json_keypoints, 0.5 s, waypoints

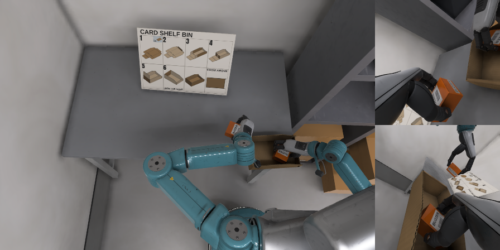R 414 -34 35, 7 16 -99, 41 90 17, 49, tips 15 12 124, 21 77 125, 4 77 125. L 459 182 155, 26 25 -93, -89 44 -13, 49, tips 16 -13 124, 21 -77 125, 3 -77 125. Base. Camera 74 361 1167, 37 2 -93, 4 -100 -1
{"right": {"points": [405.7, -52.6, 153.7, 400.3, -65.0, 29.5, 428.5, -2.6, 41.4], "thumb": [14.9, 12.4, 124.3], "index": [21.0, 76.8, 125.5], "middle": [4.5, 76.9, 125.3]}, "left": {"points": [426.8, 151.8, 267.2, 427.9, 197.1, 150.8, 489.2, 166.6, 160.0], "thumb": [16.0, -13.0, 124.4], "index": [21.2, -77.1, 125.2], "middle": [3.5, -77.1, 125.3]}, "base": [0.0, 0.0, 0.000]}

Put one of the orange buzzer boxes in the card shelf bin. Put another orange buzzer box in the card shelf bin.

{"right": {"points": [405.4, -52.5, 151.4, 402.7, -59.0, 28.4, 425.5, -8.6, 38.0], "thumb": [15.1, 12.4, 123.6], "index": [21.1, 75.8, 125.5], "middle": [4.5, 75.9, 125.3]}, "left": {"points": [426.8, 151.8, 267.4, 434.4, 193.8, 152.0, 482.5, 169.9, 159.2], "thumb": [16.0, -37.0, 120.4], "index": [20.9, -64.9, 123.3], "middle": [3.6, -68.3, 123.3]}}
